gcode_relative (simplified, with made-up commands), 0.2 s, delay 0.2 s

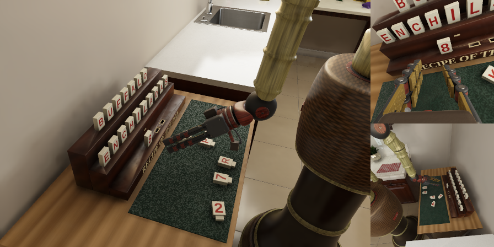R 457 452 96, 71 42 -57, 30 -91 -29, 42. Camera 76 970 645, 45 -67 -60, -81 -59 5

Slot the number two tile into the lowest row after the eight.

G91 G1 X-34.9 Y11.2 Z-0.7 A1.9 B14.1 C-4.1 S41.8
